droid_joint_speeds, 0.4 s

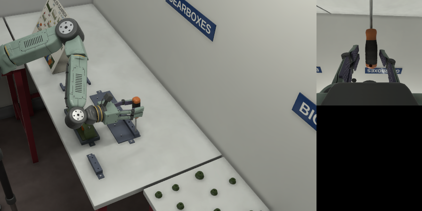R joints 29 113 111 115 -33 -107 57, 517 -536 969, 91 -38 -14, 38 92 -2, 56. Torso joints 614. Base. Camera -321 -1193 1921, 63 41 -66, 61 -79 9

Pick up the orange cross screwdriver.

[-0.17, 0.00, -0.36, -0.05, -0.43, 0.22, 0.26, 0.54, 0.000, 0.000, 0.000, 0.000]
